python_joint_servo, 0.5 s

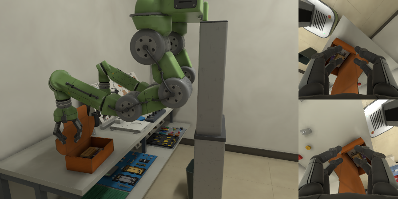R joints -2 -22 70 70 116 160 -36, 456 -162 190, 1 10 -100, -87 50 4, 29, tips 18 -23 146, 18 23 146, -18 22 146, -18 -23 147. L joints -1 -30 86 55 129 144 -23, 457 164 190, 1 -10 -99, 87 49 -4, 30, tips 18 23 147, 18 -23 147, -18 -22 147, -18 23 147. Torso joints 744. Base. Camera -131 961 596, 27 -93 -25, -96 -27 -2
right.servo_j([-0.028, -0.389, 1.222, 1.230, 2.018, 2.795, -0.629])
right.gripper.move(0.029)
right.move_thumb(0.018, -0.023, 0.146)
right.move_index(0.018, 0.023, 0.146)
right.move_middle(-0.018, 0.022, 0.146)
right.move_ring(-0.018, -0.023, 0.147)
left.servo_j([-0.023, -0.525, 1.507, 0.966, 2.260, 2.506, -0.408])
left.gripper.move(0.030)
left.move_thumb(0.018, 0.023, 0.147)
left.move_index(0.018, -0.023, 0.147)
left.move_middle(-0.018, -0.022, 0.147)
left.move_ring(-0.018, 0.023, 0.147)
torso.move(0.744)
base.move(0.000, 0.000, 0.000)

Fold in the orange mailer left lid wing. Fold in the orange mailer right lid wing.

right.servo_j([0.015, -0.080, 1.102, 0.997, 2.194, 2.717, -1.075])
right.gripper.move(0.030)
right.move_index(0.018, 0.023, 0.147)
right.move_middle(-0.018, 0.023, 0.147)
left.servo_j([0.023, -0.176, 1.365, 0.728, 2.399, 2.468, -0.885])
left.gripper.move(0.029)
left.move_ring(-0.018, 0.023, 0.146)
torso.move(0.748)
